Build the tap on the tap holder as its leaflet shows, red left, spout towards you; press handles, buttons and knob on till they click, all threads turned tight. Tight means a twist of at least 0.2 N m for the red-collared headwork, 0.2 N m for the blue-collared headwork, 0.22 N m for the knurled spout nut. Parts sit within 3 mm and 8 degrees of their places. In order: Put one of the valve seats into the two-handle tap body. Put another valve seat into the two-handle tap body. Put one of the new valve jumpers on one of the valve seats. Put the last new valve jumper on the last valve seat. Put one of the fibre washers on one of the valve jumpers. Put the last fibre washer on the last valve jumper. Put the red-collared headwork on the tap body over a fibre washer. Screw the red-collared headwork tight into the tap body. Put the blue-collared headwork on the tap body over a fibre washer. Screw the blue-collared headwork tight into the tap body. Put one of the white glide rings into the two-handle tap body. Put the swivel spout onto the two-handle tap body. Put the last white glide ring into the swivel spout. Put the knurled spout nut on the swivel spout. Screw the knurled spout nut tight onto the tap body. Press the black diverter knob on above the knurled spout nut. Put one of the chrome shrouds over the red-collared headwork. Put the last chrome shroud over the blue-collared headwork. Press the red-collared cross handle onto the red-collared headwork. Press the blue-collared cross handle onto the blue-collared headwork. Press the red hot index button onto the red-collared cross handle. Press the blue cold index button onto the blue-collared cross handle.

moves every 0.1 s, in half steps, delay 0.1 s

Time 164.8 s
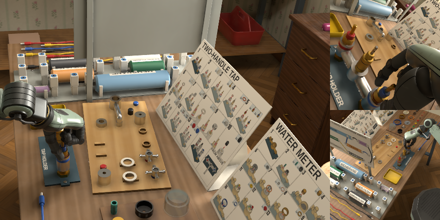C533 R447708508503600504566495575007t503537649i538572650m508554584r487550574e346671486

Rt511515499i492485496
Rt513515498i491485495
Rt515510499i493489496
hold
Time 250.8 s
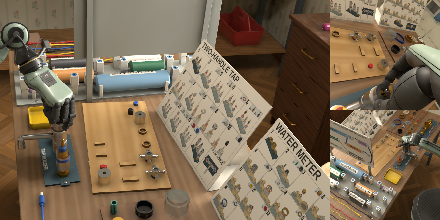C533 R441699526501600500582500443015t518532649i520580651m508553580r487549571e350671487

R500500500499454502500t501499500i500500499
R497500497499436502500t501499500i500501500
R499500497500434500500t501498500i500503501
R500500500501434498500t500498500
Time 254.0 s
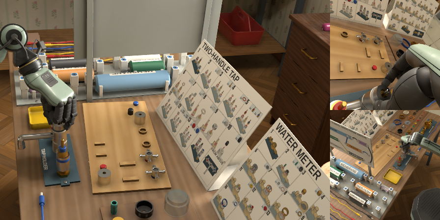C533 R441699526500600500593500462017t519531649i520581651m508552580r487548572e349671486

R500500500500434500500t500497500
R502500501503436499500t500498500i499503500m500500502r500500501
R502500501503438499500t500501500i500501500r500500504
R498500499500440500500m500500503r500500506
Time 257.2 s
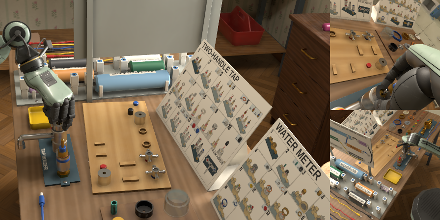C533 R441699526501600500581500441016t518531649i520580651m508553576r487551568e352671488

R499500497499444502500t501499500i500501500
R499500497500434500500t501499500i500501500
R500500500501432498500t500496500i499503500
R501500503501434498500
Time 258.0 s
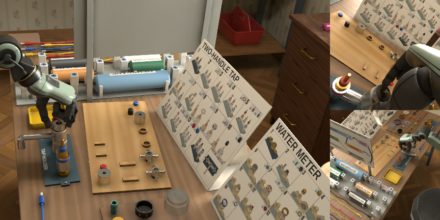C533 R441699526499600499597501525021t519528649i520584651m508553579r487550570e340671482

R500498500501440498500m500497505r500499507
R502500501501442498500m500499504r500499506
R500500500502442501500t500502500i500497500m500501505
R501500498501440503500t500505500i500496500
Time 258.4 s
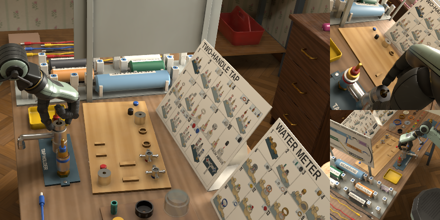C533 R441699526501600500572500570019t519529649i520583650m508551587r487548579e344671485

R501500498499454502500
R502498501500502500500t500499500i501496500
R502500501500544500500t500501500i500499500
R498500499500560500500t501508498i501494499m500500498r500500499
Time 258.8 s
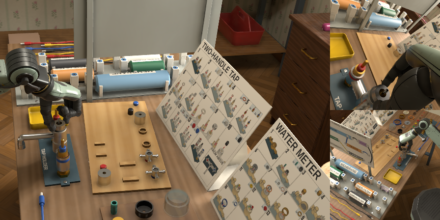C533 R442699526500600500569500572018t519530649i521580650m508552589r487548579e345671485

R497498501500562500500t502516496i501489497m500499496r500500496
R500500500500560500500t502517496i502486496
R503500499501560498500i502485496m500500496r500500496
R500500500501560498500m500500496r500500497
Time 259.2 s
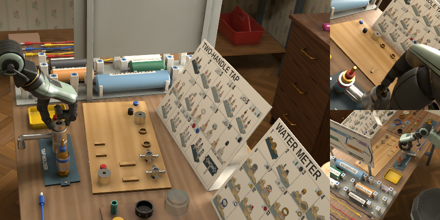C533 R441699526499600500592501539013t519533648i521579650m508551586r487548576e340671483

R500498500498558499500m500500496r500500497
R500500500498560499500t503515497m500500496r500501497
R500500500500562500500m500500496r500501497
R500500500500564500500
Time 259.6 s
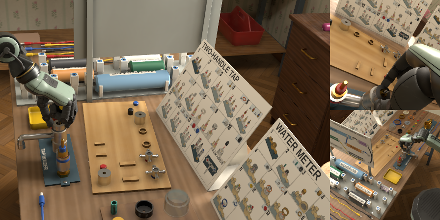C533 R441699526500600500599500487013t518533648i521579650m509552580r487549572e343671482

R500500500500566500500t503513497i501488497m500500498r500500498
R500500500500566500500t501505499i500495499m500500501r500500499
R502500501499560502500t499500500i501500500r500500501
R502500501499518502500t499499500i500501500
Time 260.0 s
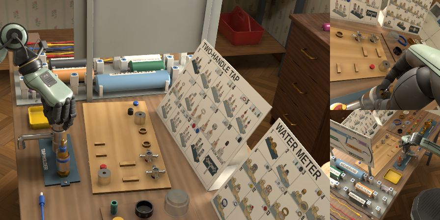C533 R441699526501600501584500445014t518533649i520579650m509552579r487549570e349671486

R500500500499468502500t500499500m500500501
R499500497499440502500i500501500
R499500497500434500500t501499500i500501500
R500500500501432498500i500501500
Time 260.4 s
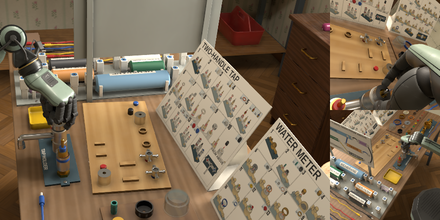C533 R441699526500600500596500473018t518530649i521582650m509552580r487549571e345671483

R499500502501434498500t500499499
R500500500500438500500
R500500500502440501500t500499500m500500504r500499503
R500500500503440499500m500500506r500499506
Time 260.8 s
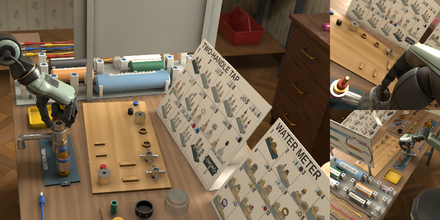C533 R441699526499600499599501516019t519529648i520582650m509552580r487549571e340671482

R500498500503440499500i500501500m499501507r500499506
R500498500502440501500t501500500r500500505
R502500501500442500500m500500503
R502502501500442500500t501503500i500496500m500500502r500500502
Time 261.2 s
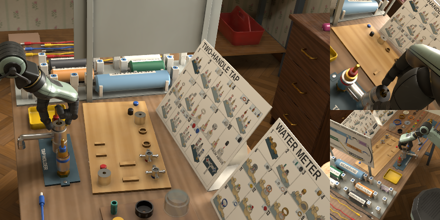C533 R441699526500600500581500559020t519529649i520583650m508552587r487548578e341671484

R501500498502440501500t500505500i500495500r500500501
R501498498502462501500i500495500m500501501
R500500500502512501500t500499500i500495500
R500500500499550502500t500503499i500496499
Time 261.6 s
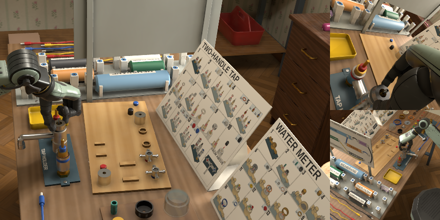C533 R442699526500600500563500578016t519531649i520579650m508552589r487548580e347671486

R498500499500560500500t501509498i501492498m500500498r500501498
R498500499500560500500t502516496i502487496m500500496r500500496
R500498500500560500500i502486496
R500498500499560497500t502515497i502484496m500500496r500500496
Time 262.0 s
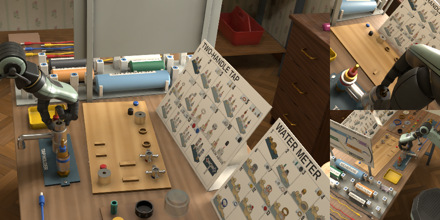C533 R441699526499600500591501542014t519533648i521578650m508553586r487548576e340671483

R500498500499560497500i502485496m500500496r500500497
R500498500500560500500m500500496r500500497
R500500500500560500500t502515496m500500496r500501497
R500500500500564500500
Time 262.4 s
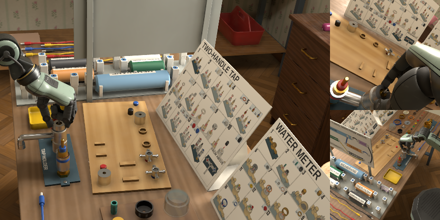C533 R441699526500600500600500502014t519533649i521578650m508553582r487548573e340671481

R500500500500566500500m500500496r500501497
R499498502497566501500t502511497i502489497m500500498
R499500502499564502500t501504499i501496499m500500501r500499500
R500500500499554502500t500499500i499500500r500499502
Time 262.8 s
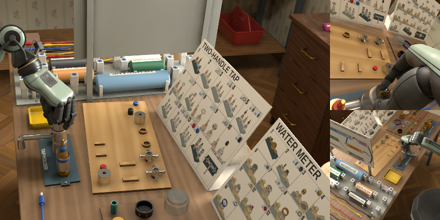C533 R441699526500600500589500453014t519533648i521579650m508553578r487550570e348671485

R500498500499508502500i499500500r500500502
R502500501499460502500t500499500i499501500
R498500499500438500500
R498500499500434500500t500497500i500503500
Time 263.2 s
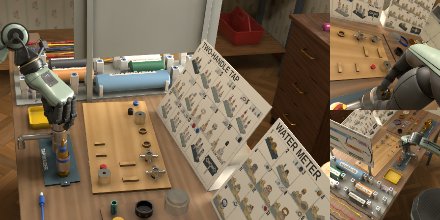C533 R441699526500600500593500464017t519531648i520581650m508553580r487549572e347671485

R500500500500432500500
R502500501501434498500i500502499
R500500500503438499500m500500502r500500501
R498500499503440499500t501500500r500499504
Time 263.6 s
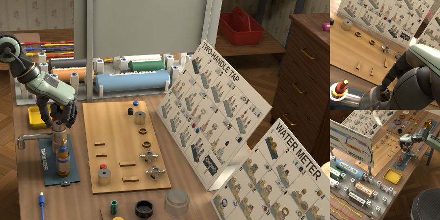C533 R442699526500600499600500507021t519528648i520583650m508553580r487549572e341671482

R498500499501440498500m500500507r500499506
R500500500500440500500r500499506
R502498501502442501500t500501500m499500506
R502500501502442501500t500500501i500501500r500500502
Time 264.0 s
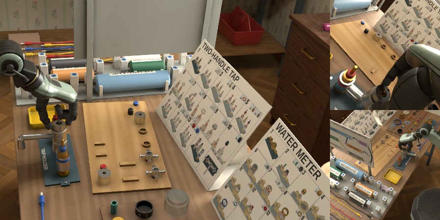C533 R441699526500600500583500556021t520528648i520584650m508553588r487548579e341671484

R503500499500440500500t500503500i500498500
R501500498500440500500t500505500i500497500m500500501
R500500500502456501500t500506500
R500500500501480503500t500502500i500497501
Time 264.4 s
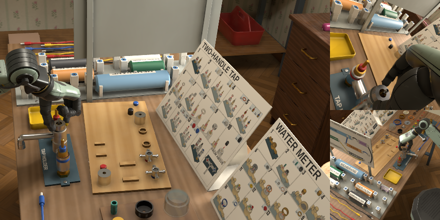C533 R441699526501600500553499585017t520531649i520582650m508552589r487548579e349671486

Rt500499500i500497501
Ri500496500
Ri501493500
R500500500500518500500t500502499i500497499
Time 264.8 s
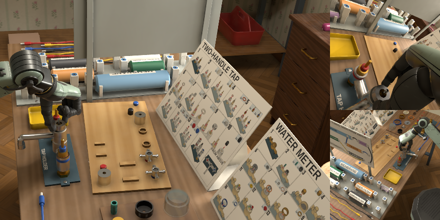C533 R441699526500600500551500586017t520530649i520580651m508552589r487548579e350671486

R500500500500544500500t500509498i501492498m500500499r500500499
R498500499500558500500t501515497i502487496m500500496r500500496
R498500499500560500500t502518496i502484495
R500498500498560499500t503516496m500500496r500500496
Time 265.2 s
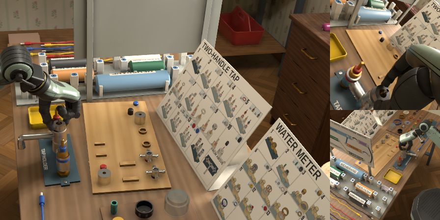C533 R441699526499600500580500560014t518532649i521578650m508553586r487548576e342671484

R500498500499560497500m500500496r500500497
R500498500501560498500m500500496r500500497
R498498499500560500500m500500496r500500497
R500498500498560499500m500500496r500501497
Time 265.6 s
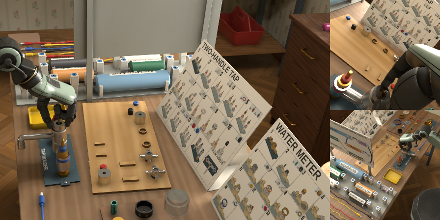C533 R441699526499600500599501517014t519533648i520578650m508553582r487548573e340671482

R499498502498560499500
R499498502500562500500m500500497r500501497
R499498502500566500500m500501497
R499498502500566500500t502510498i502490498m500500498
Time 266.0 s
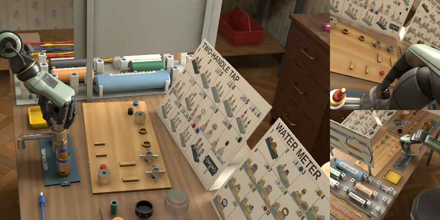C533 R441699526500600500595500469014t519533648i520578650m508553578r487549569e346671483

R499498502500564500500t500502500i500498500m500500501r500500501
R499498502497548501500t500499500i500501500r500500502
R499500502497498501500m500500502
R500500500499454502500t501499500
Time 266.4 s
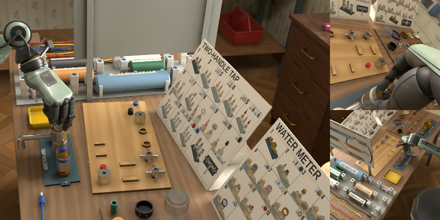C533 R442699526501600500581499441016t518531649i520580651m508553578r487549570e352671488

R499498497499438502500t501499500i500500499
R499498497500434500500t500497500i499502500
R500500500502432501500
R501500503502434501500i500502500
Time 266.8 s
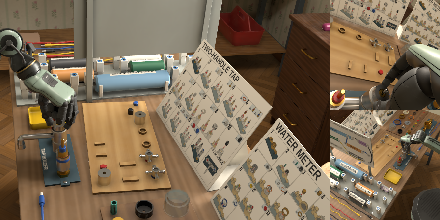C533 R441699526499600500600501491020t519529649i520582650m508553579r487550571e343671482

R500500500501438498500t500500499
R500500500501440498500t500501500m500500502r500499503
R499500497503440499500m500500507r500499506
R501500498503442499500m500500507r500499507
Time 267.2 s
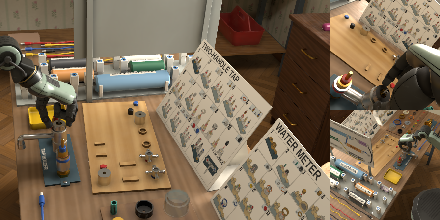C533 R441699526500600499595500532020t519529648i520583650m508553580r487549572e340671482

R502500501500442500500m500500506r500500505
R502500501500440500500m500500505r500500504
R500500500502440501500t500504500i500496500
R500500500502442501500t501500500
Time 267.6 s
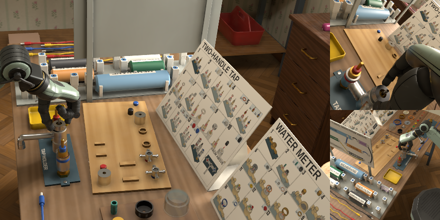C533 R441699526501600500566500575019t519529649i520583650m508552589r487548580e346671485

R500500500499482502500i500495500
R500500500499534502500t500499500i500495500
R498500499500556500500t500501500i500499500
R498498499500560500500t500506499i500495499m500500499r500500499
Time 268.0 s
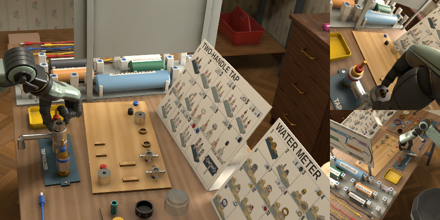C533 R442699526500600500570500571018t519529649i520579650m508552589r487548580e346671486

R498500499500560500500t501512498i501489497m500500496r500500496
R501500498500560500500t501516496i502484495
R501500498500560500500m500500496r500500496
R501500498499560497500t502516496i503484495m500500496r500500497
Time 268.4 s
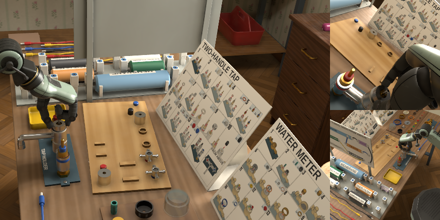C533 R441699526499600500596501526016t519531648i520579650m508553585r487548576e339671482

R499498497499560497500i502484496m500500496r500500497
R499498497500560500500m500500496r500500497
R500500500500564500500t501515497i502484496m500500496r500501497
R500500500500566500500
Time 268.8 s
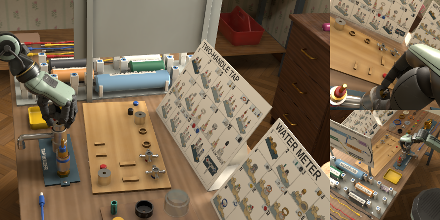C533 R441699526500600500598500479015t520532648i520579650m508553580r487549572e344671482

R498498499499564502500t500508498i501491498m500500499r500500499
R500500500499564502500t501501500i500499500m500500502r500499501
R500500500497538501500t500499500i499500500r500499502
R498498499497486501500i500501500
